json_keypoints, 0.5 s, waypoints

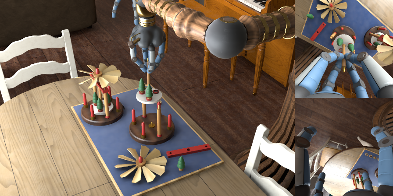R 684 -493 310, 0 0 -100, 0 100 0, 195, tips 0 -110 179, 109 0 179, 0 109 179, -109 0 179. L 660 91 322, 0 0 -100, 98 18 0, 6, tips 0 13 179, 14 0 178, 1 -12 179, -12 0 179. Camera 733 1381 1055, -4 -83 -56, -100 7 -3
{"right": {"points": [684.5, -493.1, 430.0, 684.3, -600.7, 309.9, 684.2, -385.3, 310.1], "thumb": [0.0, -109.6, 178.9], "index": [109.4, 0.0, 179.0], "middle": [0.0, 109.4, 179.0], "ring": [-109.4, 0.0, 179.0]}, "left": {"points": [660.0, 90.8, 441.9, 673.1, 93.3, 321.9, 647.7, 88.7, 321.8], "thumb": [0.0, 13.5, 178.8], "index": [13.8, 0.2, 178.4], "middle": [0.9, -12.0, 179.3], "ring": [-11.9, 0.0, 178.9]}}

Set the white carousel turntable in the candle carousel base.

{"right": {"points": [684.6, -492.9, 429.8, 684.5, -600.6, 309.8, 684.5, -385.2, 309.8]}, "left": {"points": [653.9, 89.5, 339.7, 664.1, 88.9, 219.7, 644.1, 89.6, 219.7], "thumb": [0.0, 0.8, 171.3], "index": [-3.0, -0.7, 168.6], "middle": [-1.1, 7.0, 168.3], "ring": [5.8, 0.0, 168.1]}}
